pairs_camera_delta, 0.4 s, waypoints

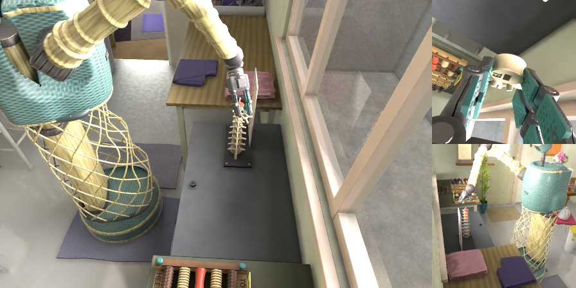R 115 -140 1180, 20 97 13, 95 -23 22, 36. Base. Camera 1171, 0 -69 -72

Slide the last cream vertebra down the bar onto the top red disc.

position x=-4 y=-105 z=+48 rotation rx=+0.0 ry=+14.7 rz=+15.5 grip=-4 | base forward=+0 left=+0 turn_left=+0.0
